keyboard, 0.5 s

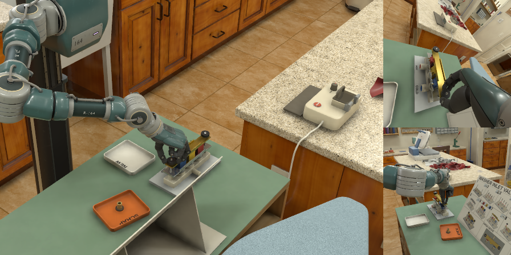R -1 1085 1312, 0 100 1, 96 0 27, 21, tips 15 29 124, 24 63 125, 6 66 125, -9 41 57, -22 41 52. Base. Camera 2045, 3 59 80, 100 -5 0

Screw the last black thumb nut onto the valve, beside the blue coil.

> a1 f1 s2 l2 middle 0 -2 0 ring 0 -1 8 little 1 -2 7
